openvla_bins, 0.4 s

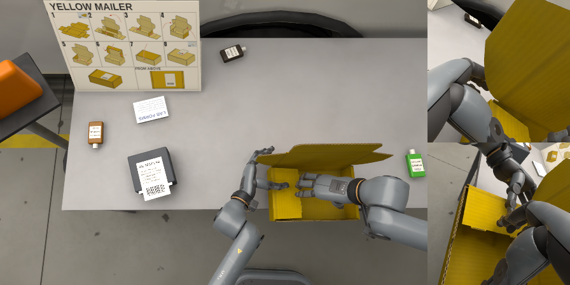R 298 156 907, 7 32 94, -92 -34 19, 96, tips 17 -13 122, 29 104 124, 6 107 125, -18 107 121. L 187 77 953, 91 -18 37, 33 86 -39, 96, tips 18 8 122, 29 -107 123, 6 -107 125, -18 -107 121. Base. Camera 1014, 1 -25 -97

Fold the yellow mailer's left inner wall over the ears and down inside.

122 137 150 129 128 139 255 128 128 128 128 128 128 128 128 128 128 128 128 87 137 112 134 111 143 255 128 131 128 128 128 128 128 128 128 128 128 128 128 128 128
